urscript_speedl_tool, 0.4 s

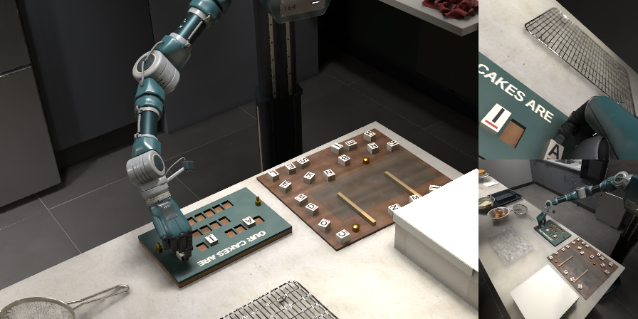R -225 1229 1401, 0 100 -1, 54 -1 -84, 13, tips 15 27 124, 15 65 125, 6 45 62, -10 42 56, -22 42 51. Base. Camera 1268, -4 57 82, 100 7 0

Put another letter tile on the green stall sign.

speedl(in_tool([0.000, 0.000, 0.005, 0.00, 0.00, 0.00]), a=5)
rq_move(255)
set_thumb([-0.002, -0.014, 0.005])
set_index([-0.003, 0.013, 0.006])
set_middle([0.000, 0.000, 0.000])
set_ring([0.000, 0.000, 0.000])
set_little([0.000, 0.000, 0.000])
set_base([0.000, 0.000, 0.000])
